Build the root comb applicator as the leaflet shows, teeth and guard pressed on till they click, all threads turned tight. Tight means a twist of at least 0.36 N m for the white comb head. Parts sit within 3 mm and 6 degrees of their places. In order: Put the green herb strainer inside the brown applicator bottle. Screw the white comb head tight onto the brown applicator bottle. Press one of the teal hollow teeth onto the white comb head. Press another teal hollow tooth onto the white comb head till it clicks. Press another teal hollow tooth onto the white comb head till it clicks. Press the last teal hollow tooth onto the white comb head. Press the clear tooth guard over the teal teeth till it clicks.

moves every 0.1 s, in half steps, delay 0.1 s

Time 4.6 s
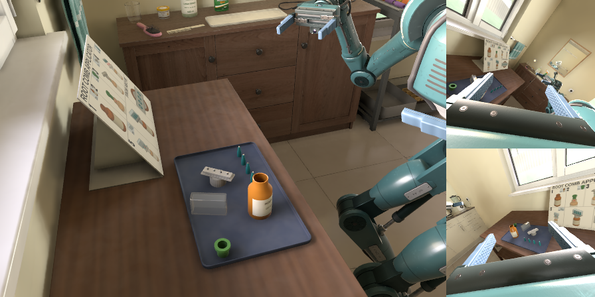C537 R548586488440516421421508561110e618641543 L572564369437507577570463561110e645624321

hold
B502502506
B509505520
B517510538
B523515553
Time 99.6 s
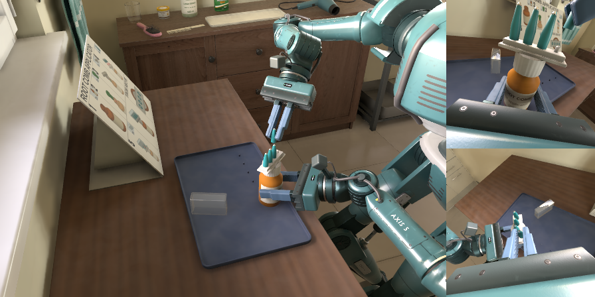C537 R526619417463569437414499550011e547598526 L521646414411523538539500592052e598636323

R506522494
R500520500
hold
hold
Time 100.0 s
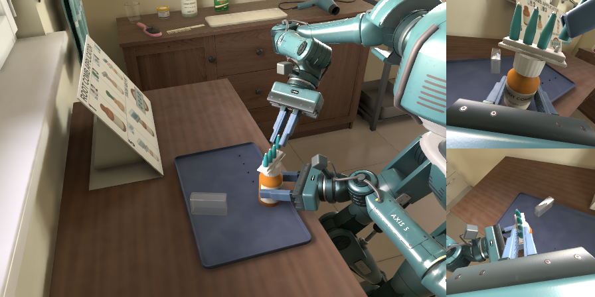C537 R528622415459568439417499556011e546601522 L521646414411523538539500592052e598636323

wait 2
R498500500500502498500
R498502498
R498506498
R498508498
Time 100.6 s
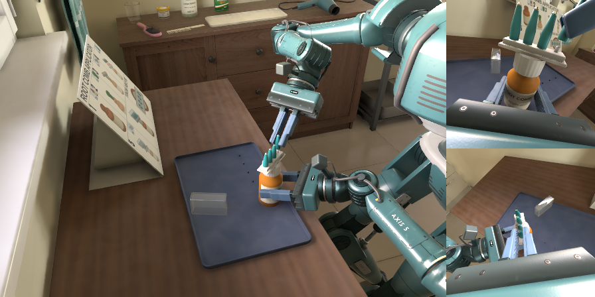C537 R528622415459568440417500556011e546601522 L521646414411523538539500592052e598636323

R500508500
R500510500
R500514500
R498516500
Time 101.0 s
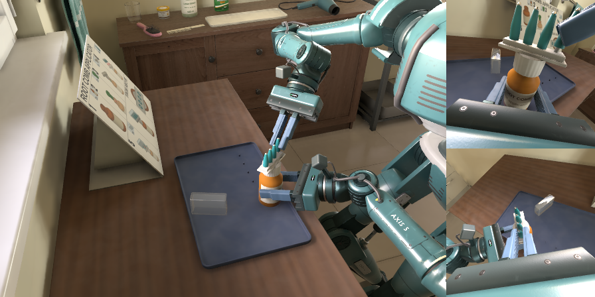C537 R528624415459568440417500556011e546602522 L521646414411523538539500592052e598636323

hold
R500506500500502500500
hold
hold
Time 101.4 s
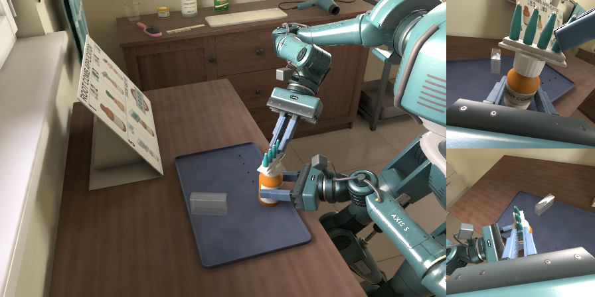C537 R528625415458567439418500557011e547603522 L521646414411523538539500592052e598636323

R500512500
R500516500
R500524500
R500532502
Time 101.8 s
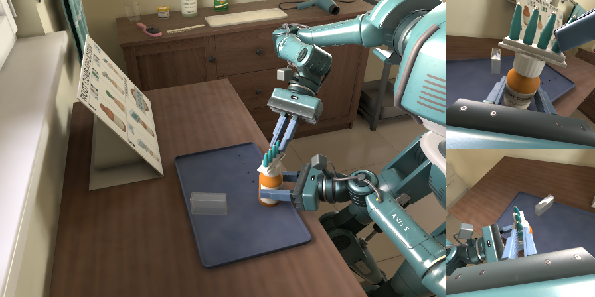C537 R528625415457567439418499557011e547604523 L521646414411523538539500592052e598636323

R498538502
R498540502
R498540502
R498534502
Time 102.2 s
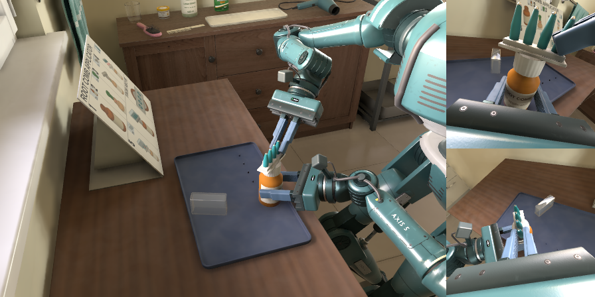C537 R528626415457565437417499556012e548605524 L521646414411523538539500592052e598636323

R498520502
R498506502
R498496500
R498490500
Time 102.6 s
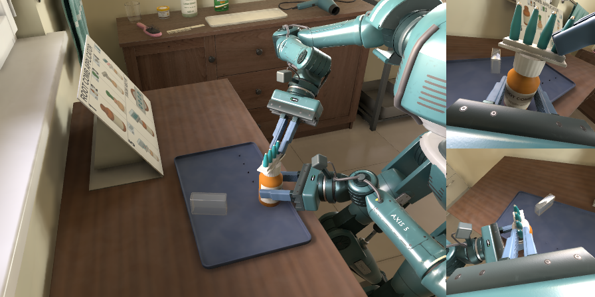C537 R528626415458567439418500557011e547605523 L521646414411523538539500592052e598636323

R498488500
hold
hold
hold
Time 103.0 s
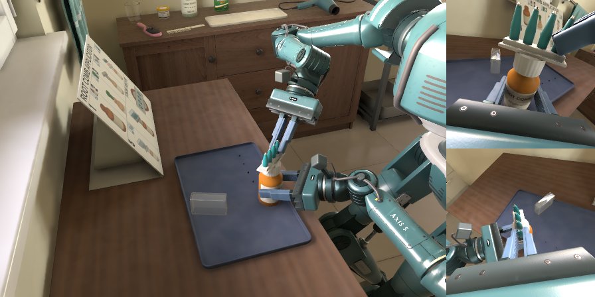C537 R528626415459569440418500557011e546604522 L521646414411523539539499592052e598636323

R500490502498500502512
Re500490506
hold
hold
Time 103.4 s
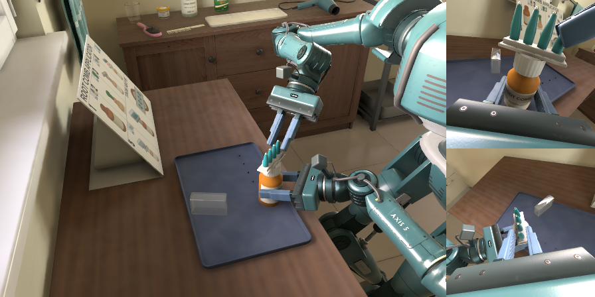C537 R528624415458568439418500557023e546602522 L521646414411523538539500592052e598636323

hold
R500504500
hold
hold
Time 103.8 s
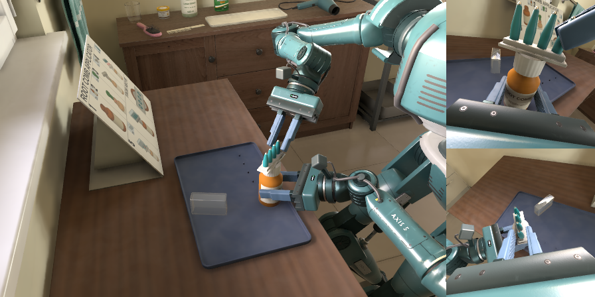C537 R528624415458568440418500557023e546602522 L521646414411523538539500592052e598636323

hold
R506492508
R511480516500500498503
R507458524502510496500
R497446524504520492503
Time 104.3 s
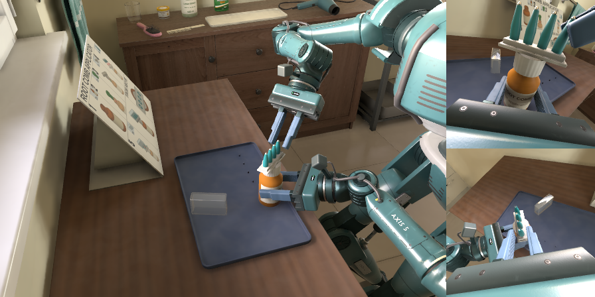C537 R529622417458568440418500557026e547601524 L521646414411523538539500592052e598636323

R481448517503528486500
R462462505505534484504
R446484494507536486500
R433502484507536486503
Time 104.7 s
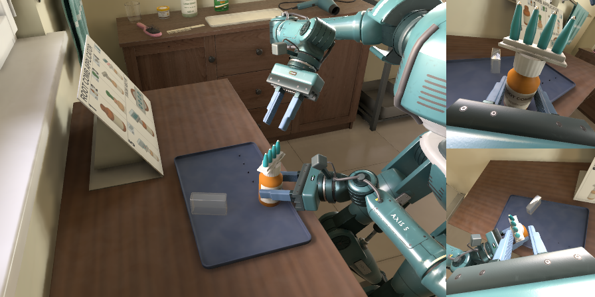C537 R525612420454573450430505571033e543594520 L521646414411523538539500592052e598636323

R425522479507536486500e474490439
R421534473510536488504
R425544473510536490500
R429548473508536490500
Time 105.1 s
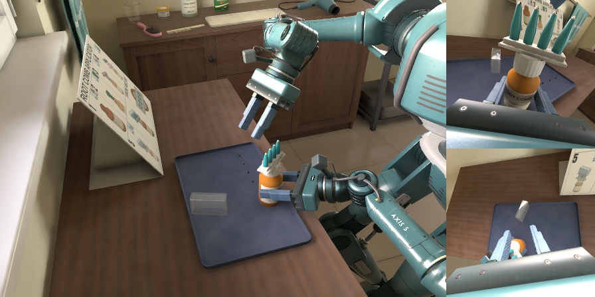C537 R510616416451581468452506587040e537592506 L521646414411523538539500592052e598636323

R439550472508536490500
R449552472508536490500
R459558471506536490500
R465560471504536490500
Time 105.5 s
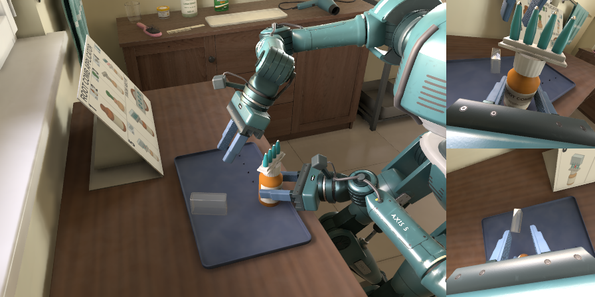C537 R499624410451586484474503596040e534594491 L521646414411523538539500592052e598636323

R471562471504536490500
R475560471504532490500
R483546479502522492500
R492532486500514496500
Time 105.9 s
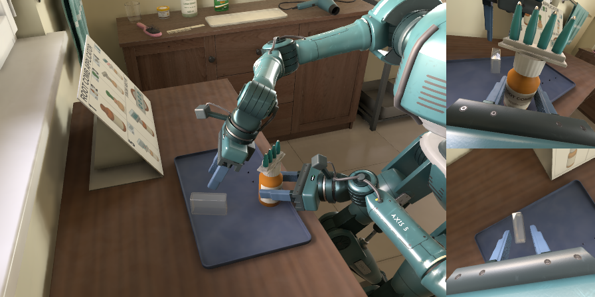C537 R491638403457590501503500600040e535597475 L521646414411523538539500592052e598636323

R496516494
R498504496500502500500
R498500500
hold
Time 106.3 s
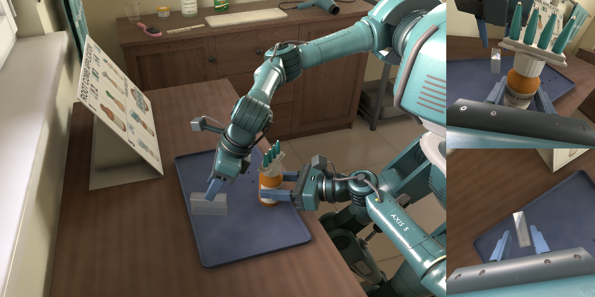C537 R490643402459591504509500600040e536598471 L521646414411523538539500592052e598636323

hold
R496512500
R494526500500498500500
R490542502
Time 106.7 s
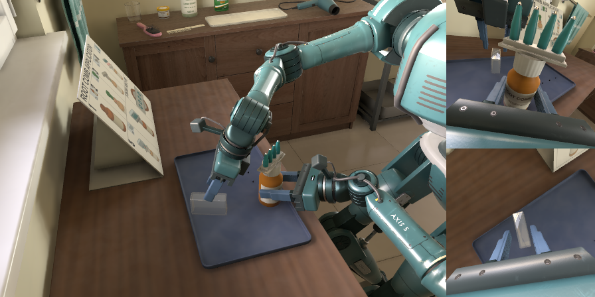C537 R490644402459591504509500600040e536599471 L521646414411523538539500592052e598636323

R490550502
R490546502
R492534500
R496518500
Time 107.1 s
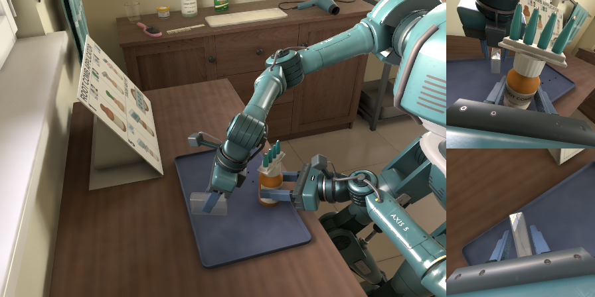C537 R488653402459591504509500600040e537602471 L521646414411523538539500592052e598636323

hold
hold
R500500500500500500460
hold
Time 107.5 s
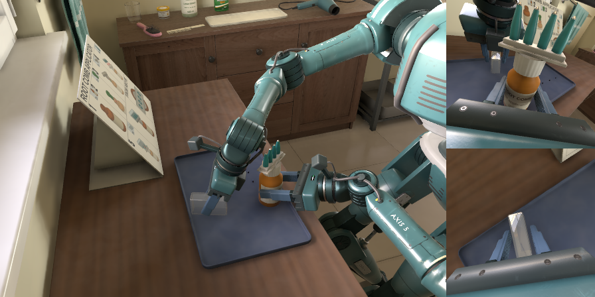C537 R487655402459591504509500600039e538603470 L521646414411523538539500592052e598636323

hold
R498502500
hold
hold
R500488500
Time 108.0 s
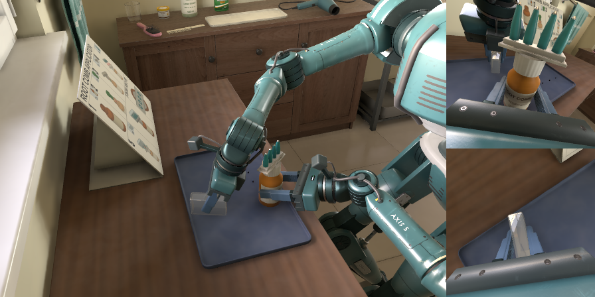C537 R487655402459591504509500600025e538603470 L521646414411523538539500592052e598636323

R500474500500498500500
R506452502500488502500
R512438504500478502500
R516428505502470500500
